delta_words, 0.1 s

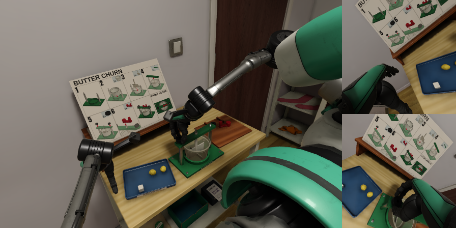R -2 450 561, -1 100 -1, -52 0 85, 24, tips 15 25 124, 24 64 125, 6 64 125, -10 43 56, -22 42 51. L -240 476 412, 0 100 0, 60 0 -80, 96, tips 15 12 123, 21 -106 124, 4 -106 125, -13 -107 122, -28 -104 102. Base. Camera 601, -4 52 85, 100 8 0

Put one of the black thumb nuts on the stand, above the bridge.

R right 0 cw 19 close 15t501515496i499494498m499491496r500500501l500500500 L right 0 B500500500
